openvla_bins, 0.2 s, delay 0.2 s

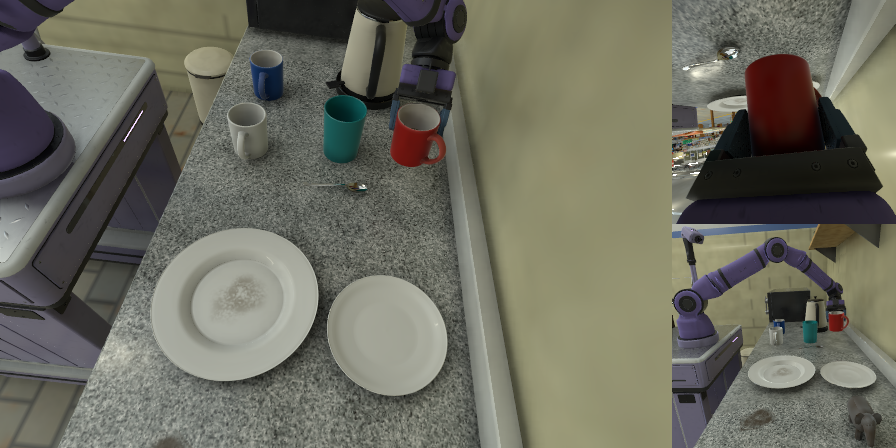R 151 -183 700, -19 96 19, 97 21 -12, 77. Camera 607, 9 -57 -82

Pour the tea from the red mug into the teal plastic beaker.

121 112 131 127 157 126 183
